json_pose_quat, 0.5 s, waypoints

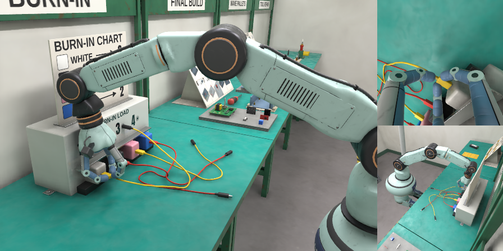R 562 -129 822, -24 1 -97, 87 -44 -22, 15, tips 0 -19 132, 13 2 134, -14 2 134. Base. Camera 351 603 1254, 1 -93 -36, -100 -2 3
{"arm": {"position": [0.562, -0.129, 0.822], "rotation": [0.068, -0.842, -0.526, 0.100], "gripper": 0.015, "thumb": [0.000, -0.019, 0.132], "index": [0.013, 0.002, 0.134], "middle": [-0.014, 0.002, 0.134]}, "base": [0.000, 0.000, 0.000]}

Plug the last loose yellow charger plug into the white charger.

{"arm": {"position": [0.570, -0.132, 0.822], "rotation": [0.063, -0.842, -0.526, 0.096], "gripper": 0.000, "thumb": [0.000, -0.013, 0.129], "index": [0.001, 0.001, 0.126], "middle": [-0.001, 0.001, 0.126]}}
